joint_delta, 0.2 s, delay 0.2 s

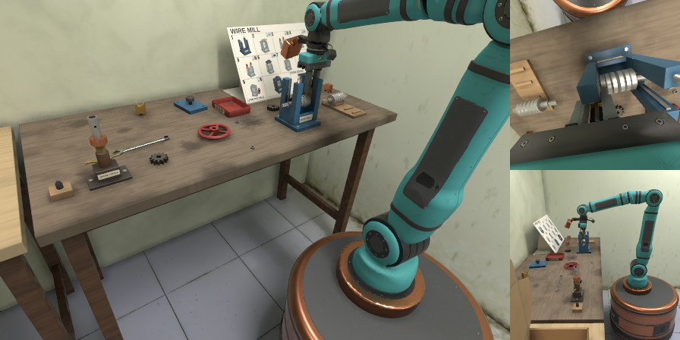R joints -17 -11 115 0 76 -8, 516 137 920, 1 0 -100, -42 91 -1, 21. Base. Camera -460 532 1257, 81 -18 -55, -18 -98 4

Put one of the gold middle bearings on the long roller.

R501500504500495499480 B500500500
